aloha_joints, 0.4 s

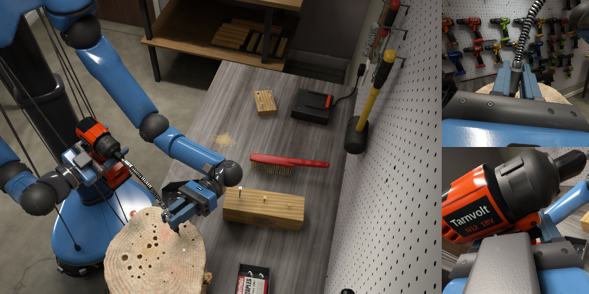R joints -23 39 93 91 -91 -25, 465 193 428, -41 91 0, 83 38 -40, 67. L joints 25 39 66 101 -90 89, 684 255 332, 37 -91 19, -87 -41 -26, 21. Torso joints 738. Base. Camera 1134 203 1214, -55 24 -80, 42 91 -2
[0.434, 0.683, 1.146, 1.770, -1.564, 1.562, 0.22, -0.407, 0.683, 1.617, 1.583, -1.586, -0.428, 0.71, 0.738, 0.000, 0.000, 0.000]

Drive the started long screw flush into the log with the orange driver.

[0.450, 0.601, 1.358, 1.783, -1.620, 1.387, 0.00, -0.425, 0.581, 1.880, 1.573, -1.581, -0.168, 0.68, 0.739, 0.000, 0.000, 0.000]
